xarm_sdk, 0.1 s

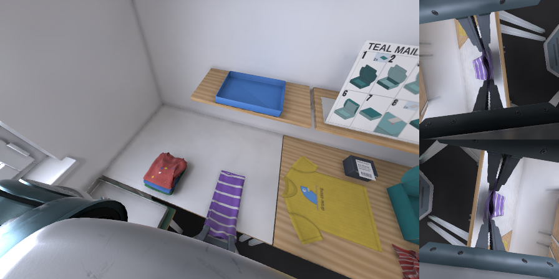R 207 -42 895, 81 12 -57, 58 -2 82, 5. L 209 66 895, 81 -16 -57, -58 1 -82, 5. Base. Head 18 52. Camera 122 24 1650, 58 19 -79, 31 -95 0
right.set_servo_cartesian([206.6, -42.3, 895.0, 124.9, -4.6, 95.0])
right.set_gripper_position(34)
left.set_servo_cartesian([208.6, 66.1, 895.1, -125.0, -4.5, -97.8])
left.set_gripper_position(35)
base.move(0.0, 0.0, 0.0)
head.move(18.1, 52.1)

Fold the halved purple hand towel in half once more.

right.set_servo_cartesian([205.9, -42.8, 910.0, 125.3, -4.8, 95.5])
right.set_gripper_position(20)
left.set_servo_cartesian([208.1, 66.8, 910.1, -125.4, -4.6, -97.7])
left.set_gripper_position(26)
